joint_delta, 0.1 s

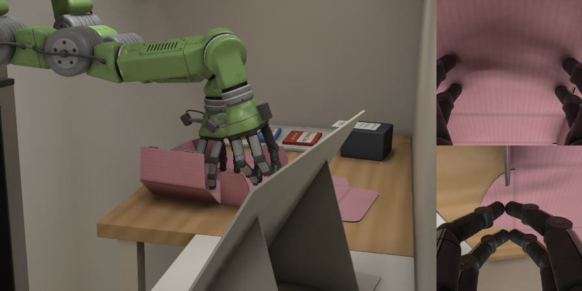R joints -6 28 45 25 25 -92 -51, 724 -135 80, 35 0 -94, 8 100 3, 0, tips 19 -12 147, 18 4 146, -18 6 148, -18 -7 147. L joints -20 13 51 32 40 -118 -36, 565 25 16, 1 0 -100, 9 100 0, 115, tips 18 66 147, 18 -65 146, -18 -65 147, -18 65 147. Torso joints 706. Base. Camera 1074 -1336 464, -34 91 -25, 94 35 0

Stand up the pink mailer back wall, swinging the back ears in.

R489510471500464535497501t500505500i500500500m500497499r500503499 L502497486503495518489504t500501500i500497500m500500500r500500500 T499 B500500500
